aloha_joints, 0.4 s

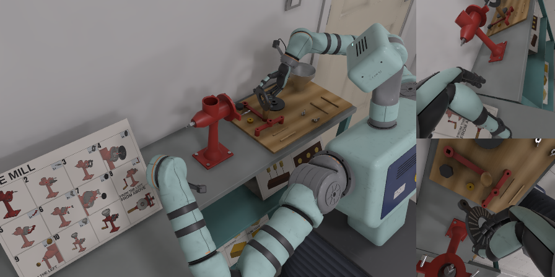R joints 85 60 -54 108 -94 80 -27, 501 -29 1018, 21 93 -29, -29 -22 -93, 20, tips 12 23 104, 18 55 105, 4 58 105. L joints -11 67 54 119 140 -113 13, 336 446 984, 0 0 -100, -77 64 0, 81, tips 13 10 103, 18 -89 104, 3 -89 105. Torso joints 180. Base. Camera -236 818 1779, 58 -47 -67, -63 -77 0
[-0.188, 1.164, 0.946, 2.075, 2.436, -1.974, 0.221, 1.00, 0.013, 0.010, 0.103, 0.018, -0.089, 0.104, 0.003, -0.089, 0.105, 1.491, 1.043, -0.943, 1.878, -1.636, 1.389, -0.474, 0.25, 0.012, 0.023, 0.104, 0.018, 0.055, 0.105, 0.004, 0.058, 0.105, 0.180, 0.000, 0.000, 0.000]

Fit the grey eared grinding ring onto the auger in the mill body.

[-0.189, 1.163, 0.947, 2.076, 2.437, -1.974, 0.221, 1.00, 0.013, 0.010, 0.103, 0.018, -0.089, 0.104, 0.003, -0.089, 0.105, 1.480, 0.872, -0.908, 1.784, -1.641, 1.235, -0.634, 0.07, 0.016, 0.040, 0.099, 0.018, 0.042, 0.101, 0.004, 0.050, 0.103, 0.180, 0.000, 0.000, 0.000]
